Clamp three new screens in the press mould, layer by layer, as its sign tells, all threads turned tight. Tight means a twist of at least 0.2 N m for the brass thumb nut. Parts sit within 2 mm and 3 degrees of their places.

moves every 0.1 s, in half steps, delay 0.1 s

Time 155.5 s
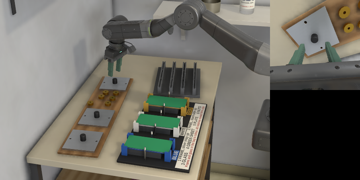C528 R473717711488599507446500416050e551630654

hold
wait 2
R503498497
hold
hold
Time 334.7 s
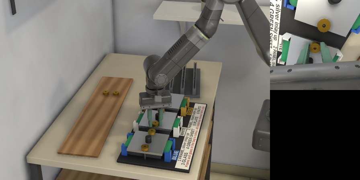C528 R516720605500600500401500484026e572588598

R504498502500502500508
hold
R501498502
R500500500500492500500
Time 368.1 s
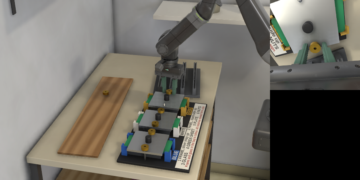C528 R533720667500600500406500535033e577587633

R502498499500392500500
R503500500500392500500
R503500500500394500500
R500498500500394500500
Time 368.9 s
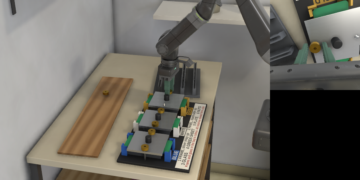C528 R533720667500600500468500405033e577587633

R502500499500394500500
R502500499500394500500
R502498499500392500500
R503498500500392500500
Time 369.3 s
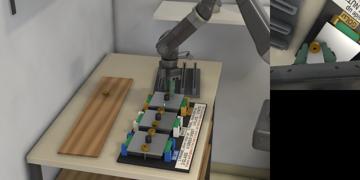C528 R533720667500600500547500412033e577587633

R503498500500394500500
R500500500500394500500
R500500500501394502500
R502498499500394500500
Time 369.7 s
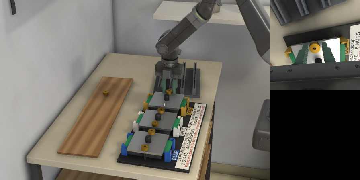C528 R533720667501600500596499473033e577587633

R502498499500392500500
R502498499498392501500
R503498500500400500466
R503498500500438500500
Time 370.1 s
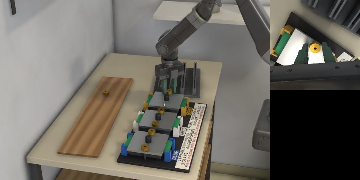C528 R533720667500600500586500551033e577587633

hold
hold
hold
hold
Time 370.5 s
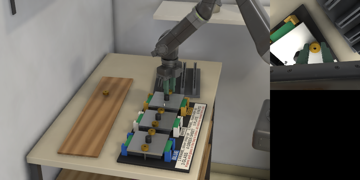C528 R533720667500600500569500573026e577587633

hold
hold
R502500499500546500500
R502500499500590500500
R502500499500604500500
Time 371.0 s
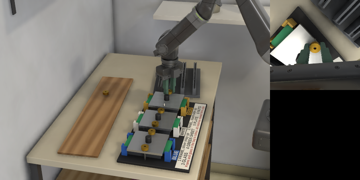C528 R533720667500600500584500554026e577587633

R503500500500606500500
R503500500500608500500
R503500500500608500500
R503500500500606500500
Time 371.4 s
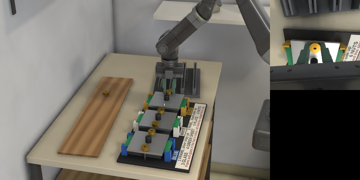C528 R533720667500600500597500477026e577587633

R503500500500606500500
R503500500500608500500
R503500500500608500500
R503500500500606500500
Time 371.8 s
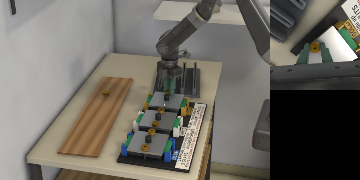C528 R533720667500600500551500414026e577587633

R503500500500606500500
R503500500500606500500
R503500500500606500500
R504500499500608500500
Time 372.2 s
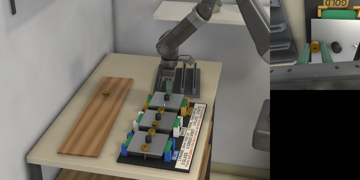C528 R533720667500600500474500404026e577587633

R504500499500608500500
R503500497500606500500
R503500497500606500500
R503500497500608500500
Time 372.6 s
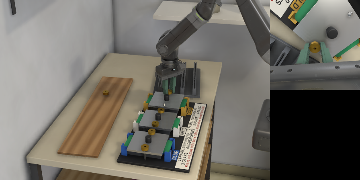C528 R533720667500600501412500452026e577587633

R502500499500608500500
R502500499498606501500
R502500499498606501500
R502500499500608500500
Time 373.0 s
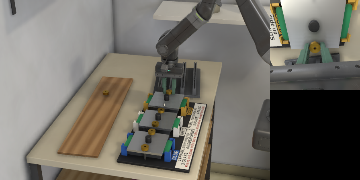C528 R533720667500600500405500531026e577587633

R502500499500608500500
R502500499500606500500
R502500499500606500500
R502500499500608500500
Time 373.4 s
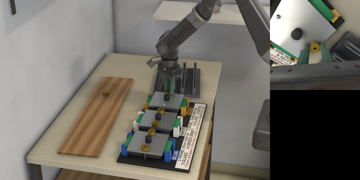C528 R533720667500600500456500590026e577587633

R502500499500600500510
R502500499500562500508
R502500499500522500500
R502500499500504500500
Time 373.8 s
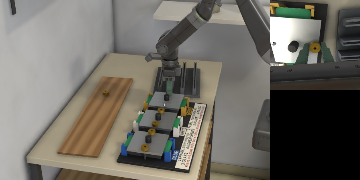C528 R533720667500600500513500599035e577587633

hold
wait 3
R500498500500460500500
R500498500500420500500
R502498499500406500500
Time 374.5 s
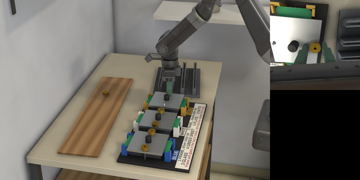C528 R533720667501600500502500600034e577588633

R503498500500404500500
R503498500500404500500
R502500499498404501500
R502500499498404501500
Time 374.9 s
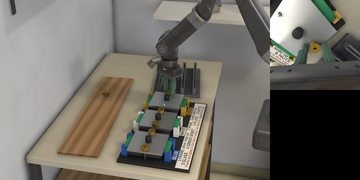C528 R533720667501600500436500576034e577587633

R502498499500406500500
R502498499500406500500
R502498499500404500500
R501498502500404500500
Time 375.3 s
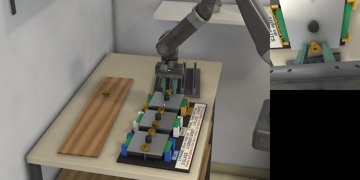C528 R533720667500600500401500515034e577587633

R500498500500404500500
R502500499500404500500
R502498499500410500500
R502484499500440500500
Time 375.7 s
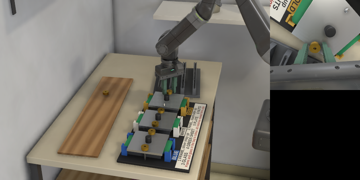C528 R533720667500600500416500445034e577587633

R498470501500470500508
R483464504501476502500
R462466511500470500500
R439480518500466500500
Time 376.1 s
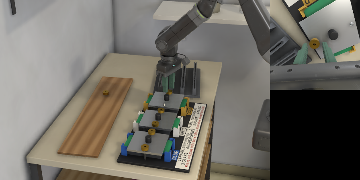C528 R531715667500600500439500421042e579585632

R421498525500466500500
R413508527500464500500
R410510527500464500500
R410508527500464500500
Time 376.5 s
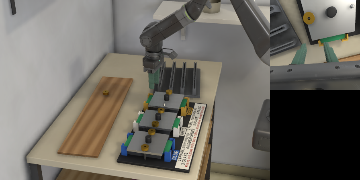C528 R515714672500600500462500407042e571592634

R410508527501464502500
R410510527500464503500
R411510525498464501500
R410510527500464500500
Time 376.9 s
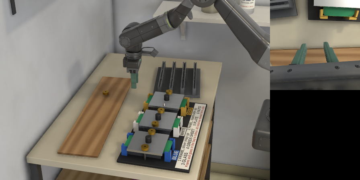C528 R494716678500600500489500401042e560605638

R410508527501464502500
R413508527501466502500
R420508523501468502500
R439506518500474503500
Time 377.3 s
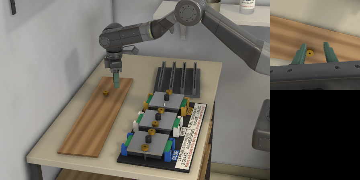C528 R475718684501600500516500401042e548624641

R461502512500484503500
R482498507
R496498501501498502500
hold
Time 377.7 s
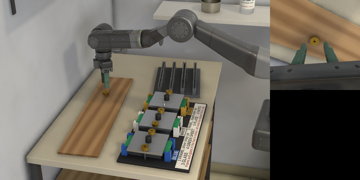C528 R465720687500600500529500404042e543638643

R503498497500500500500
hold
hold
R501514502
R500528503
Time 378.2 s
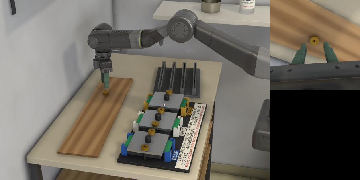C528 R465719687500600500530500405042e543637643

R501542502
R502544499
R502534499
R502520499
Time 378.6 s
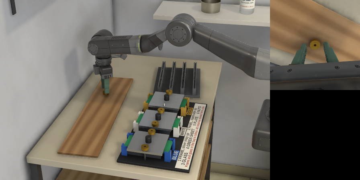C528 R465728687500600500530500405042e542642643

hold
hold
hold
R503500500500500500460
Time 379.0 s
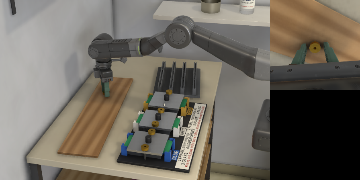C528 R464731687500600500530500405042e541644644

R503500500500500500460
R502498499500500500460
hold
R502498499500500500474
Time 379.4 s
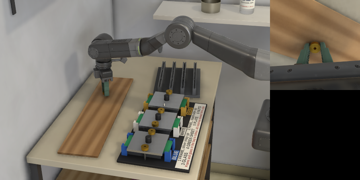C528 R464731687500600500530500405025e541644644

hold
R503490500
R504478499
R515466490500494500500
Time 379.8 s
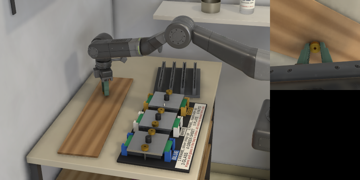C528 R464730687500600500530500405024e541644644

R530460477500486500500
R550462463501478502500
R571474451500470500500
R581484441500466500500
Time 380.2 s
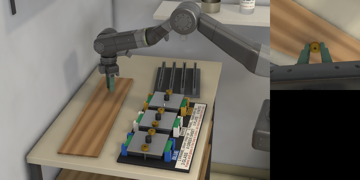C528 R472722682500600500542501409024e546629641

R583488440500464500500
R585488439499464498500
R585488439499464498500
R586488440499464498500
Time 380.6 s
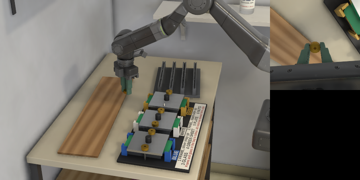C528 R490720668499600500565500424024e556609634

R583488440500464500500
R583488440500464500500
R585488439500464497500
R581488441500464497500
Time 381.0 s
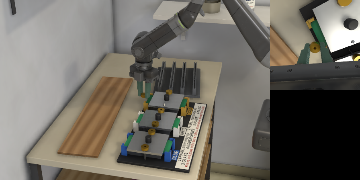C528 R509718655499600500583501444024e566595627

R578490444500466500500
R568492453500472500500
R548492467500480500500
R526496481499488498500
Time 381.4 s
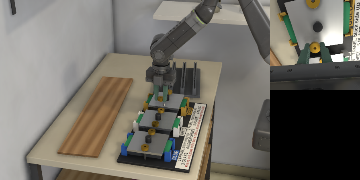C528 R524716644500600501594500465024e576585620

R512498492
hold
hold
hold
R500504500
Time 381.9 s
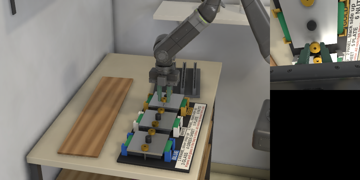C528 R526716643500600500595500469024e578584619

R500510500
R501512502
R503510500
R503508500
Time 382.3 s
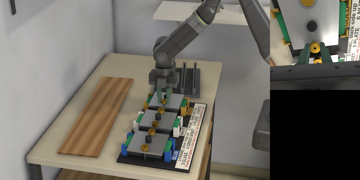C528 R526718643501600500595499469024e576585619

R502508499501506502500
R502504499500542500500
R500500500500582500500
R500500500498600501500
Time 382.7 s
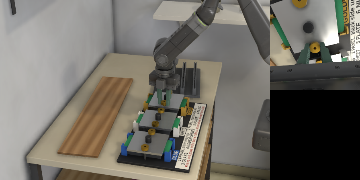C528 R526719643500600500586500449024e575586619

R500500500498604501500
R502500499500604500500
R502500499500604500500
R502500499500604500500
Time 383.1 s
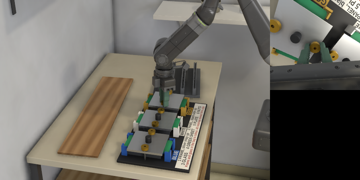C528 R526719643500600500525500403024e575586619

R502500499500604500500
R502500499500604500500
R502500499500604500500
R502500499500604500500
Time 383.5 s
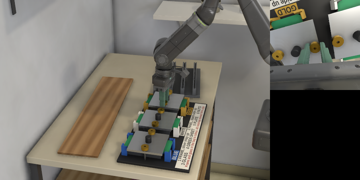C528 R526719643500600500449500414024e575586619

R502500499500604500500
R502500499500604500500
R502500499500604500500
R502500499500604500500
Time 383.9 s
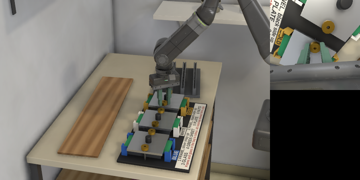C528 R526720643500600500403500475024e575586619

R502500499500604500500
R502500499500604500500
R502500499500604500500
R502500499500602500500
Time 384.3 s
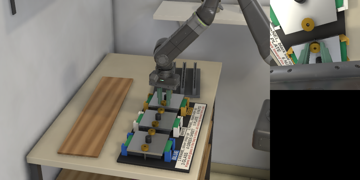C528 R526720643500600500414500551024e575586619

R502500499500602500500
R502500499500604500500
R502500499500598500510
R500500500500562500500
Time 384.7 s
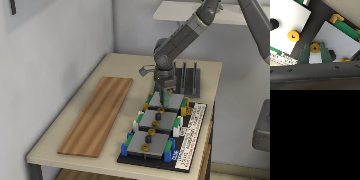C528 R526720643500600500474500597024e575586619

R500500500500522500500
hold
hold
hold
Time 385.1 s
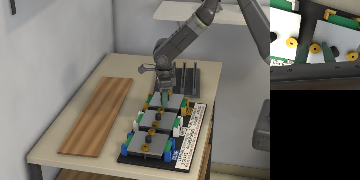C528 R526720643500600500492500600034e575586619

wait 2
R503498500500454500500
R503498500500408500500
R503500500500392500500
R502500499500390500500
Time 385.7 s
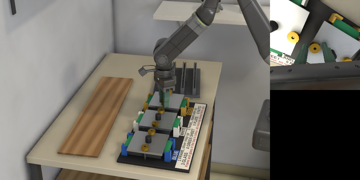C528 R526720643500600500460500591034e575586619

R502498499500390500500
R502498499500390500500
R503498500500390500500
R501500502500390500500
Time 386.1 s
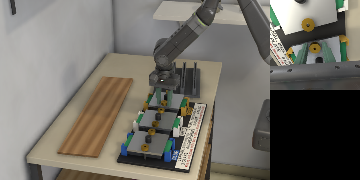C528 R526720643500600500405500532034e575586619

R501498502500390500500
R503498500500390500500
R503498500500390500500
R502500499500390500500
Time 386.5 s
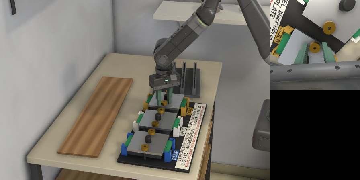C528 R526720643500600500413500451034e575586619

R502500499500388500500
R502498499500388500500
R501498502500390500500
R501498502500390500500
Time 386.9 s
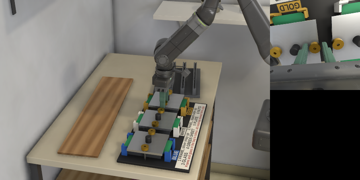C528 R526720643500600500478500402034e575586619

R503498500500390500500
R502498499500390500500
R502500499500390500500
R502500499500390500500
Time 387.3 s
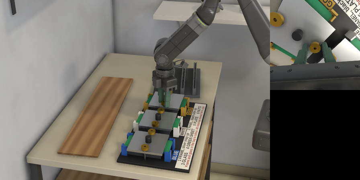C528 R526720643500600500557500418034e575586619

R503498500500390500500
R503498500500390500500
R501498502501390502500
R500498500501390502500
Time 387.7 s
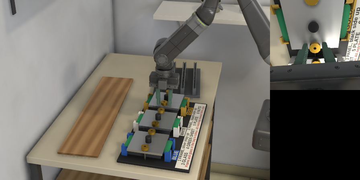C528 R526720643500600500599500487034e575586619

R502498499500390500500
R503498500500390500500
R503500500500390500500
R503498500500398500466
